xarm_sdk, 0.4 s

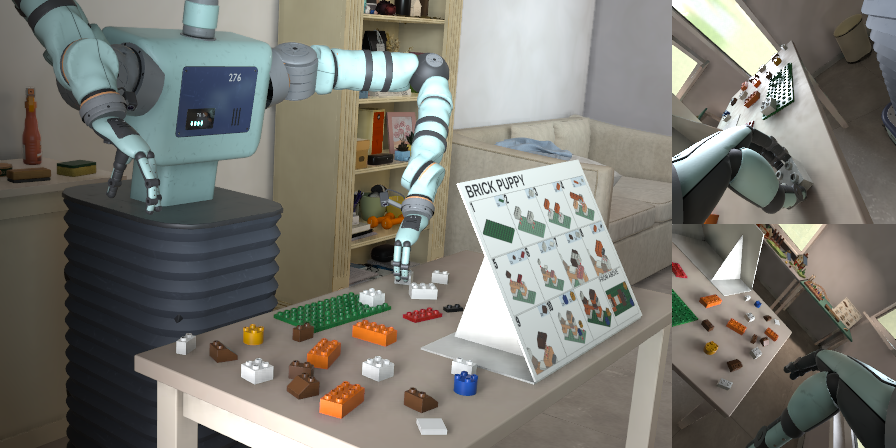R 344 -369 225, -4 0 -100, 100 0 -4, 81, tips 13 -10 103, 18 89 104, 3 90 105. L 409 218 19, 0 0 -100, -44 90 1, 26, tips 13 -19 104, 18 -57 105, 4 -57 105. Base. Camera 1331 -1106 467, -62 75 -22, 76 65 5
right.set_servo_cartesian([343.9, -369.3, 225.0, -177.7, -0.1, 90.0])
right.set_gripper_position(850)
right.move_thumb(12.6, -10.3, 103.3)
right.move_index(17.8, 89.0, 104.3)
right.move_middle(3.4, 89.6, 105.3)
left.set_servo_cartesian([408.6, 218.2, 19.3, 179.7, 0.0, -154.0])
left.set_gripper_position(271)
left.move_thumb(12.9, -18.6, 104.3)
left.move_index(18.4, -56.7, 105.3)
left.move_middle(3.7, -57.2, 105.4)
base.move(0.0, 0.0, 0.0)

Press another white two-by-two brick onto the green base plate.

right.set_servo_cartesian([343.8, -369.1, 225.1, -177.7, -0.2, 90.0])
left.set_servo_cartesian([412.4, 180.7, 50.6, 179.7, 0.0, -161.7])
left.set_gripper_position(116)
left.move_thumb(15.9, -47.6, 94.2)
left.move_index(17.1, -37.9, 99.0)
left.move_middle(3.8, -46.4, 101.8)
base.move(0.0, -0.1, 0.0)
